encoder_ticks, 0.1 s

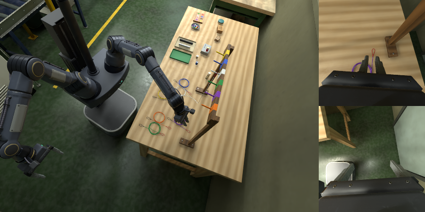R joints 28 8 -39 84 18 66 -79, 306 -600 223, 34 4 -94, 10 -99 0, 110. L joints -23 72 -14 42 -22 43 29, 759 14 90, 54 1 -84, -1 -100 -1, 19. Torso joints 458. Camera 729 -442 1080, -17 42 -89, 85 53 9
2365,2144,1602,3003,2254,2798,1149,110,1782,2869,1887,2522,1795,2538,2373,19,458

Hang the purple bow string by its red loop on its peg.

2364,2144,1602,3003,2253,2797,1150,110,1811,2932,1920,2404,1815,2611,2322,19,458
